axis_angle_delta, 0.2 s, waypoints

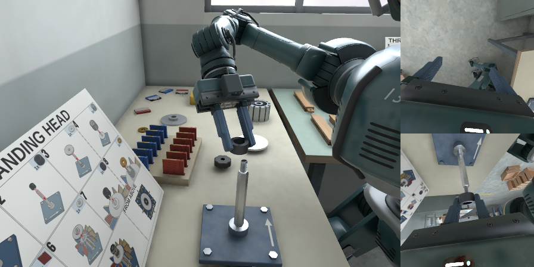R 349 -7 205, -15 68 -71, -98 -21 1, 33. L -3 561 175, -1 0 -100, 84 -54 -1, 110. Base. Camera 472 428 449, -11 -88 -45, -99 12 0

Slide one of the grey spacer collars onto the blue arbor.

right position: -0.5 1.9 -0.5; rotation: 0.79 -0.26 -0.55 0.1; gripper: 1.9
left position: 0.0 0.0 0.0
base: 0.0 0.0 0.0
